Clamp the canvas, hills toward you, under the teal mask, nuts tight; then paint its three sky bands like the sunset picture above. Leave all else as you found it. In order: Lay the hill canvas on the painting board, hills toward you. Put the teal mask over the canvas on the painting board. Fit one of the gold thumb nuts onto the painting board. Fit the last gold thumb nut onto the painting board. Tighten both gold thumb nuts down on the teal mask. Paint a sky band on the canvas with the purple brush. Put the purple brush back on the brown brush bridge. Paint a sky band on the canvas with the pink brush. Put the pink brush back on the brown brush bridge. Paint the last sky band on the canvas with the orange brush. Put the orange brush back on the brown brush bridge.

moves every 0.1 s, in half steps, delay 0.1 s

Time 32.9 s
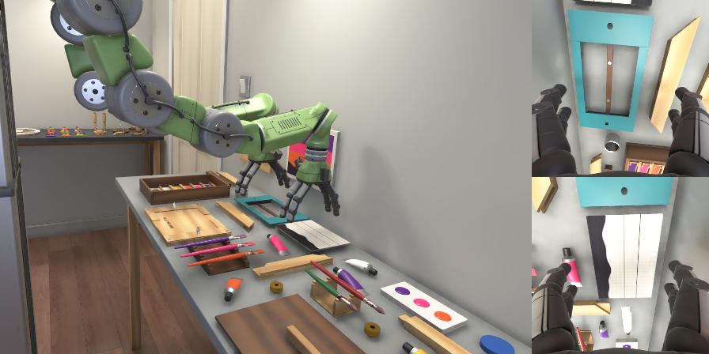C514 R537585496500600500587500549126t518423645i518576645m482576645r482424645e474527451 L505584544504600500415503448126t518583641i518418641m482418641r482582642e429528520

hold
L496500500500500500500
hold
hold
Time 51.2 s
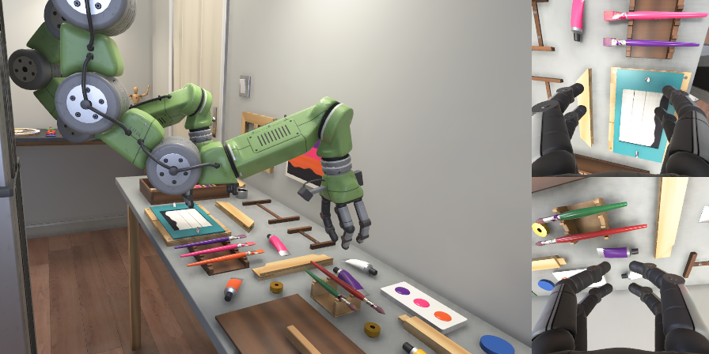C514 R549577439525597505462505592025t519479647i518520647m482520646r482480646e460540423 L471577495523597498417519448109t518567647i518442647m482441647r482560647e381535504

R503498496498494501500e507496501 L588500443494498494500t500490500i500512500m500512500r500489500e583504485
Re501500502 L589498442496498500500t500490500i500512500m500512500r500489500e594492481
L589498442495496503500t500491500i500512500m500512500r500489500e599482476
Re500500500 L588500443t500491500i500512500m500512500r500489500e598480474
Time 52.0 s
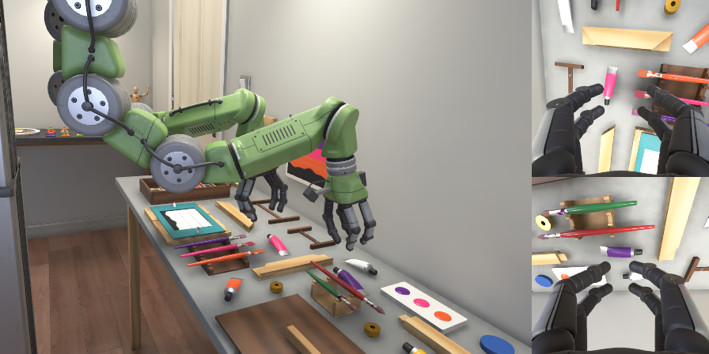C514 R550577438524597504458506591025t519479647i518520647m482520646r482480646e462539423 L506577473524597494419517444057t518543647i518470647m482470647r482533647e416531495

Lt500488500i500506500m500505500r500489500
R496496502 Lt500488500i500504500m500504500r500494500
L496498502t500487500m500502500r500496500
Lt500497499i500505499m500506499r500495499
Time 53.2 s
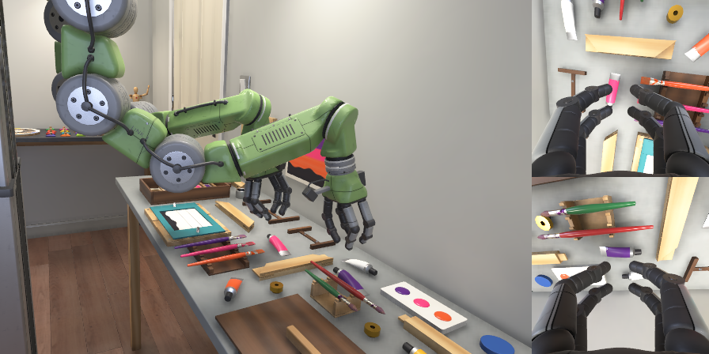C514 R550577438524597504458506591025t519479647i518520647m482520646r482480646e462539423 L509577471525597494419517444024t518520647i518480647m482480647r482520646e419530494

B492487499
B484474499
B476462498
B471454498
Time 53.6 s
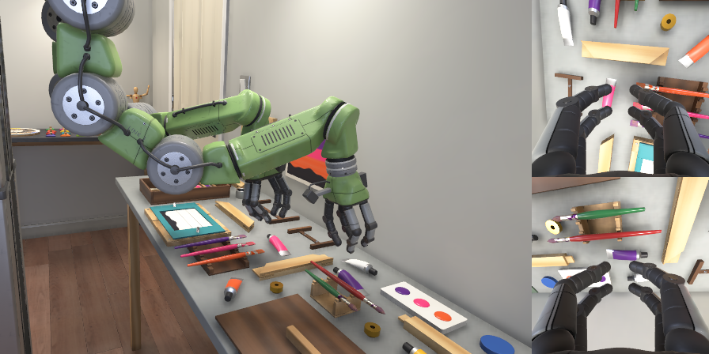C514 R550577432524597503458507591025t519479646i518520647m482520646r482480646e461539417 L508577465525597493419517444024t518520647i518480647m482480647r482520647e419530488

B468449497
B468449497
B470453498
B475462498
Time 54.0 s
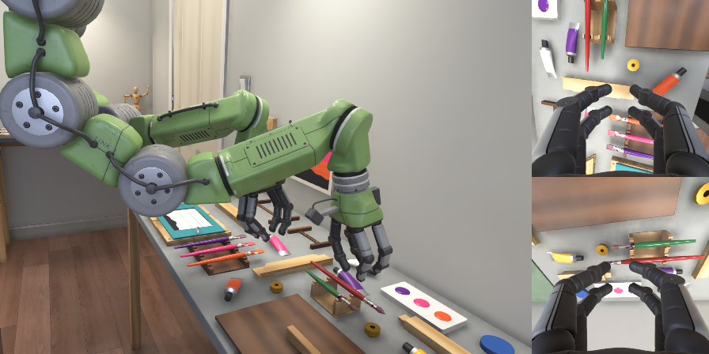C514 R548577403524597505459506591025t519479646i518520647m482520646r482480646e460539393 L507577437525597494418518445024t518520647i518480647m482480647r482520647e418530464

B483473499
B492486499
hold
hold
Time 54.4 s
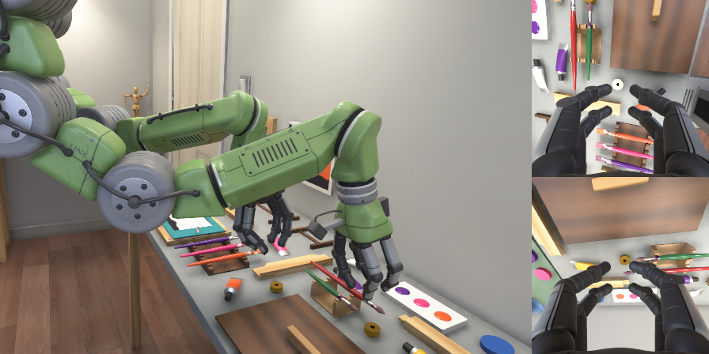C514 R547577391524597504459506591025t519479646i518520647m482520646r482480646e459539379 L506577425525597494418518445024t518520647i518480647m482480647r482520647e417530450

hold
hold
hold
hold
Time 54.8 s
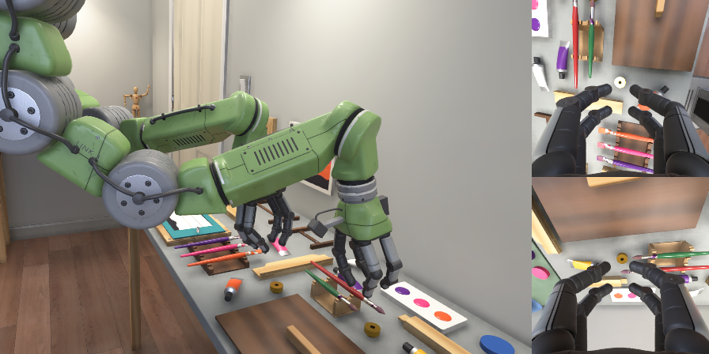C514 R548577393524597504459507591025t519479646i518520647m482520646r482480646e459539379 L507577427525597493418517445024t518520647i518480647m482480647r482520647e417530450

hold
hold
hold
R504510507498500508500t500496500i500504500m500505500r500495500 L511510503502500508500
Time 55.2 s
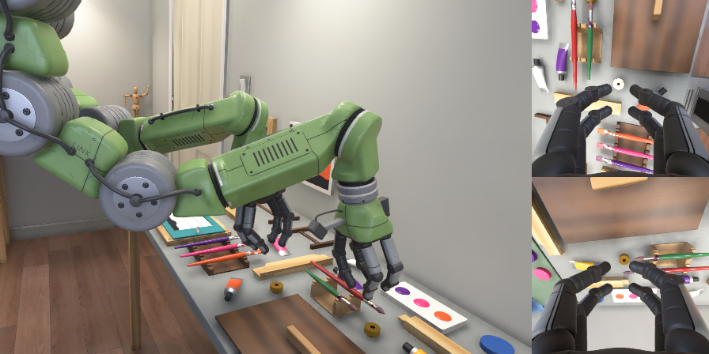C514 R548577392524597504459506591025t519479646i518520647m482520646r482480646e459539378 L507577426525597494418517445024t518520647i518480647m482480647r482520647e417530450

R510524510498498517500t500494500i500507500m500507500r500493500 L523520501504498516500
R514536508496498523500i500506500 L530532500506498524500
R509540504496498525500 L525540500507498526500
R504536503496498525500 L514538501506498524500
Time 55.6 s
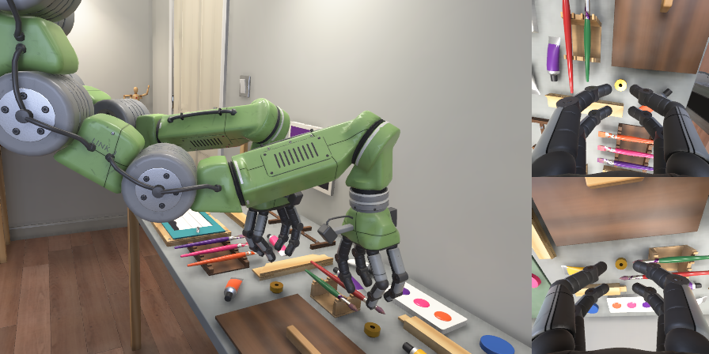C514 R550583394512599502458503591037t519474647i518526647m482526646r482474646e466536380 L511582426512599497417508445024t518520647i518480647m482480647r482520647e426525448

R499526503497498520500 L505530502506498519500
R495512503497500511500 L498516501504500511500
hold
R496498500500500500500
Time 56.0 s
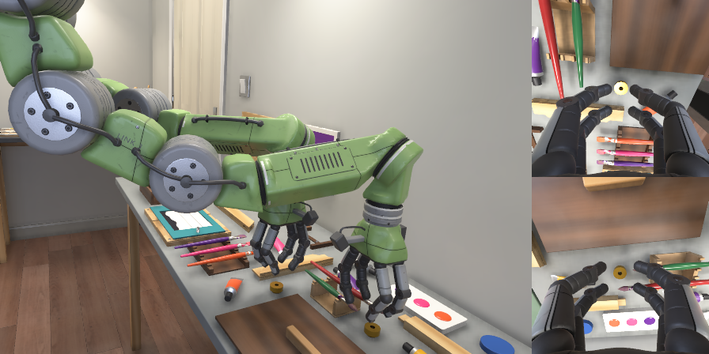C514 R550588394500600500457500590038t519473647i518527647m482527646r482473646e473532381 L513588426500600501417500444024t518520647i518480647m482480647r482520647e437519445

hold
hold
R499516498 L498516501497500499500
R500534496500498500500 L497534499
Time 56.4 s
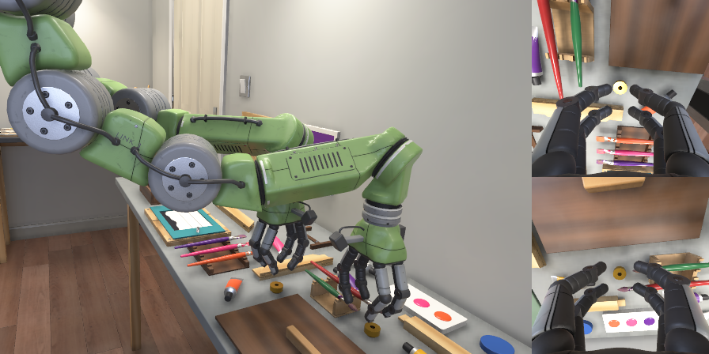C514 R550588394500600500457500590038t519473647i518527647m482527646r482473646e474532381 L512588426500600501417501444024t518520647i518480647m482480647r482520647e437519445

R498542496 L496542500
R497536499 L497538499
R496536500 L498536501
R496534500 L496532500
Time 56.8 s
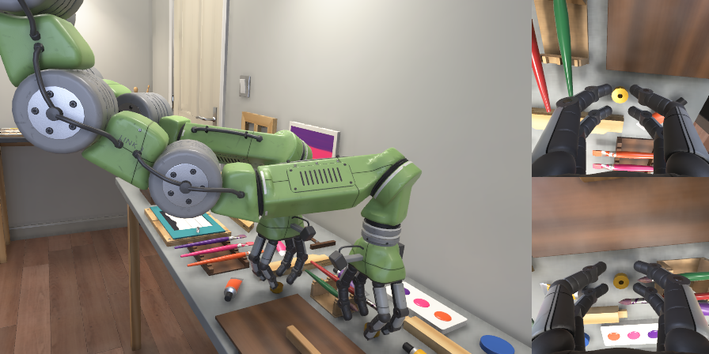C514 R550597393499600500456500590038t519473647i518527647m482527646r482473646e474534381 L512597426500600500417500444024t518520647i518480647m482480647r482520647e438521445

R498520501 L496518502
hold
L498498501
hold
hold
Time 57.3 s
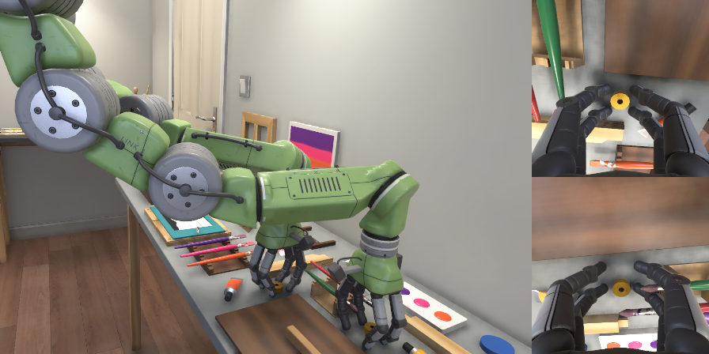C514 R550601393500600500456500590038t519473647i518527647m482527646r482473646e474535381 L512600426500600500417500444024t518520647i518480647m482480647r482520647e438522445

hold
R496498502
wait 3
Rt500505500i500494500m500495500r500505500 Lt500495500i500505500m500505500r500495500
Rt500511500i500488500m500489500r500511500
Rt500512500i500488500m500488500r500511500 Lt500495500i500505500m500505500r500495500
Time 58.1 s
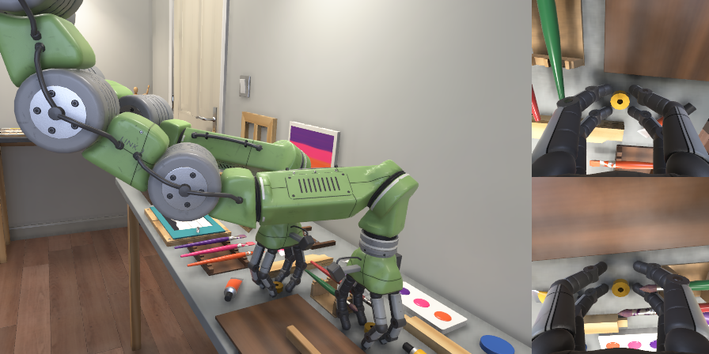C514 R550601393500600500456500590032t519476647i518524647m482525646r482475646e473535381 L512600426500600500417500444019t518518647i518482647m482482647r482518647e438522445

Rt500502500i500498500m500498500r500502500 Lt500495500i500505500m500505500r500495500
Rt500502499i500495498m500495498r500505498 Lt500495500i500505500m500505500r500495500
Rt500504497i500491495m500489495r500511495 Lt500495500i500505500m500505500r500495500
Rt500509496i500486494m500484494r500516494 Lt500495500i500505500m500505500r500495500
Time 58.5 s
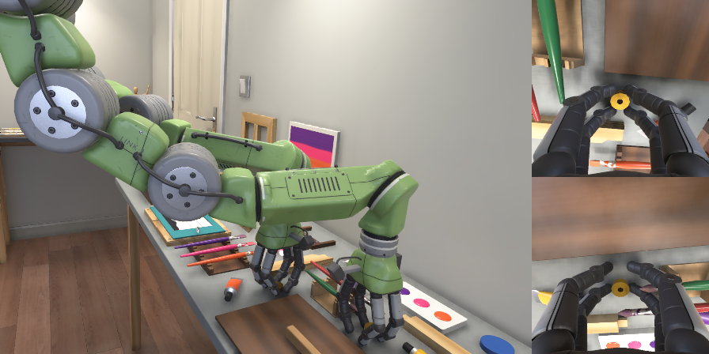C514 R550601393500600500456500590016t519483646i518516646m482520646r482480646e473535381 L512600426500600500417500444007t518511647i518488647m482488647r482512647e438522445

Lt500495500i500505500m500505500r500495500
Lt500495500i500506500m500505500r500495500
Ri500498500 Lt500498499i500503499m500503499r500497499
Ri500499500 Lt500493497i500510496m500510496r500490496
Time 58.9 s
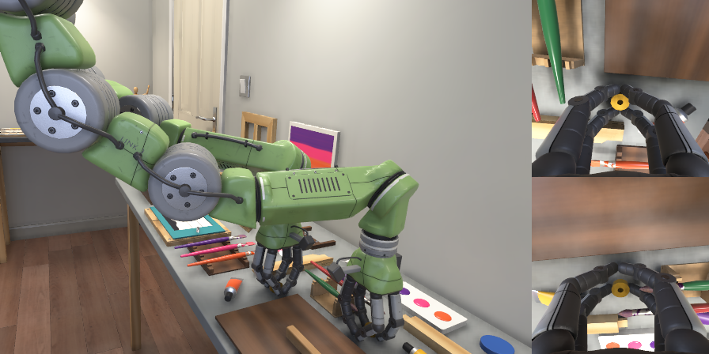C514 R550601393500600500456500590000t519491643i518505641m482519646r482481646e473535381 L512600426500600500417500444000t519507647i518492647m482492647r482508647e438522445

Lt500488494i500517492m500517492r500484492
Lt500487494i500518491m500518491r500482491
hold
hold
